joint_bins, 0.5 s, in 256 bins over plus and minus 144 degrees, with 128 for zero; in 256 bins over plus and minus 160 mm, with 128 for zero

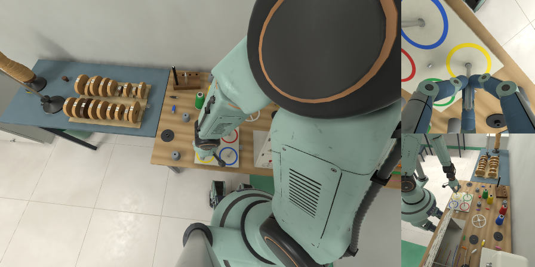R joints -45 23 142 -55 11 -7, 205 214 84, 7 -1 -100, -26 96 -2, 2, tips 0 -9 146, 8 5 146, -7 5 146. Torso joints 267. Base. Camera 29 216 740, 36 4 -93, 11 -99 0

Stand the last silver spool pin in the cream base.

128 128 128 127 128 128 4 128 128 128 128 128 128 128 128 128 128 128 128 128
